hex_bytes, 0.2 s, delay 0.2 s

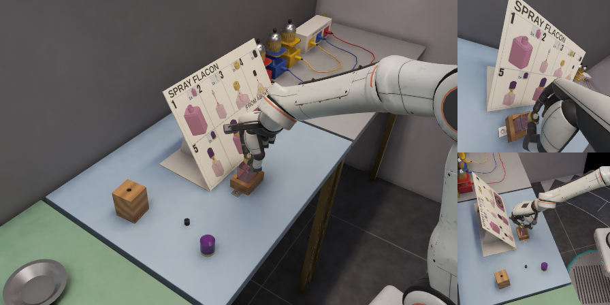R 75 719 853, 0 100 0, -21 0 98, 14, tips 24 40 155, 25 90 156, 9 63 99, -14 58 89, -31 58 80. Camera 800, 2 63 78, 100 -2 0

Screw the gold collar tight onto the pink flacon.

7FF800800800800800F3D7C683D7FB83F7CE7FC800800800800800800800800800
